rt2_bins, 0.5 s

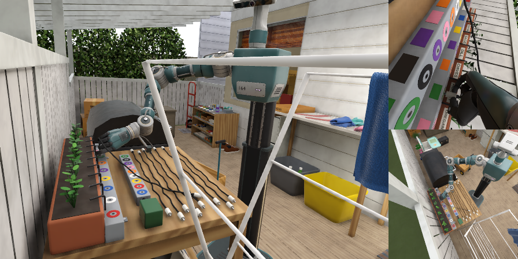R 588 -385 73, 58 -68 -45, 78 62 8, 1, tips 16 35 106, 19 58 108, 6 45 62, -10 43 56, -22 42 51. Base. Camera 1053 484 421, -76 -61 -25, -64 77 6

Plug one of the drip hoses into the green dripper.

0 128 127 127 128 127 128 255 128 131 125 129 125 125 128 128 128 128 128 128 128 128 128 128 128 128
